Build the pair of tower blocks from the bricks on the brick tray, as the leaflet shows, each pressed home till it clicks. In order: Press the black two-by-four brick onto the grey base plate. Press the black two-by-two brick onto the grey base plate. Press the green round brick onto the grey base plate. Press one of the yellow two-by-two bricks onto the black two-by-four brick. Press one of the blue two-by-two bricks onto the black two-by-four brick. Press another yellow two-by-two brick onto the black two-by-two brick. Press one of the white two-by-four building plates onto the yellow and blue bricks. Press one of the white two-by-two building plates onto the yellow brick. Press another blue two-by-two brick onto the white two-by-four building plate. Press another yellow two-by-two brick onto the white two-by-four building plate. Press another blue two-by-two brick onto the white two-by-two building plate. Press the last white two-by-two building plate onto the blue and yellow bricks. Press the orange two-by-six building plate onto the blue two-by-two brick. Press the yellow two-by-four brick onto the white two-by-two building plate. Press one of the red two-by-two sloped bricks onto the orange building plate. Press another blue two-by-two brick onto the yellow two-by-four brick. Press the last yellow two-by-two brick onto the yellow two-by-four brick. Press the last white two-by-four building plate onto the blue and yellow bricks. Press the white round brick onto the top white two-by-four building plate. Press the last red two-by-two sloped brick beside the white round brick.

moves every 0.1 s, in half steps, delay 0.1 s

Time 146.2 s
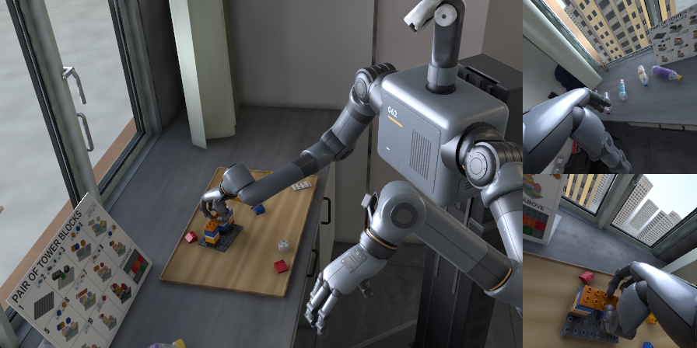C535 R445791600501600500427501568007t517529608i525560609m506544567r487541559e541746628 L521706431499600501591500541096t517513622i529394623m506393625r482393621e616712433

R505522497
R506532498
R506542501
R506540501
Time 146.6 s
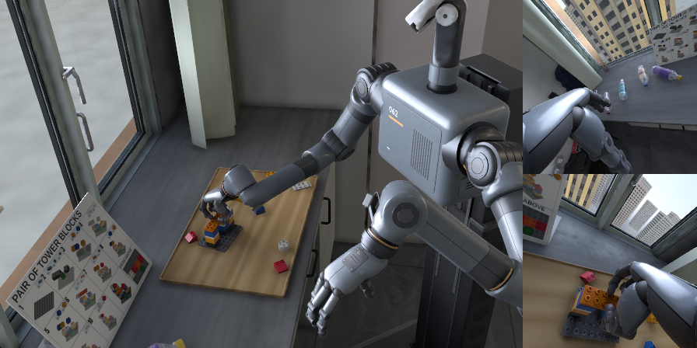C535 R445793600499600500427500568006t517529606i525562608m506544567r487541559e542746628 L522706431499600501591501541096t517513622i529394623m506393625r482393621e616712433

hold
R504536502
hold
R504532502t501502501i500495500
R503518500t500501500i500498500
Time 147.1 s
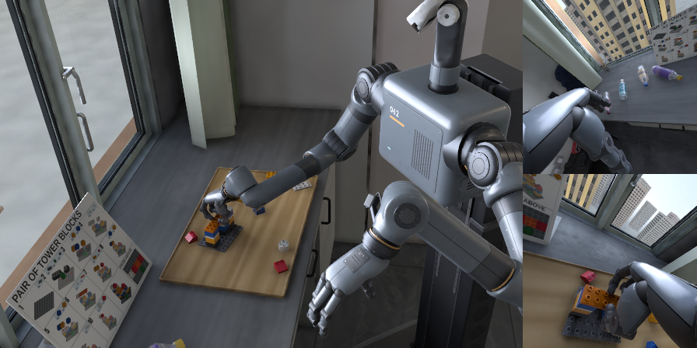C535 R445793600498600499427499568006t517530606i525562608m506544567r487541559e542746628 L522706430499600501591501541096t517513622i529394623m506393625r482393621e616712433

R499498498t500499500i500501500
R499476498t500498500
R499456498t500497500i500503500
R502464499t500496500i500505500m500500501r500500501
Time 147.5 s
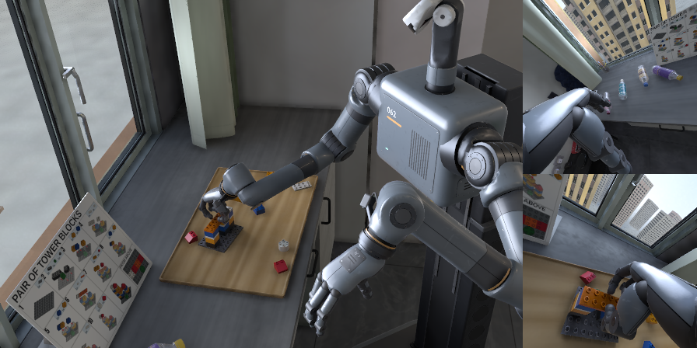C535 R445788599501600499427501568009t517528606i525563608m506544567r487541559e541746628 L520706431500600501591500541096t517513622i529394623m506393625r482393621e616712433

Rt501494501i501508501m500500504r500499504
R500498500m500500505r500499505
Rt500497501m500500505r500499505
hold
